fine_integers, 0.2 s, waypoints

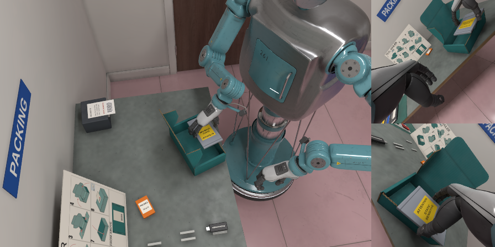R 409 -26 100, 0 -6 -100, 99 -14 1, 81, tips 16 0 125, 21 96 125, 4 97 126. L 384 301 146, 2 4 -100, -87 50 0, 41, tips 15 -19 124, 21 -75 126, 4 -75 125. Base. Camera 864 509 1211, -31 -45 -84, -81 59 -2
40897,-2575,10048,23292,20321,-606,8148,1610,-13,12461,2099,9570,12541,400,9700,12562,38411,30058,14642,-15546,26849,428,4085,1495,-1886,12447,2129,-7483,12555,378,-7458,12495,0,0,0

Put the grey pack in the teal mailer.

44004,-2325,9502,23258,20408,-495,6700,1699,1393,12552,2030,8531,12644,406,9451,12569,38413,30019,14642,-15546,26849,427,4116,1550,-1951,12470,2127,-7494,12553,380,-7475,12500,-4,21,-3
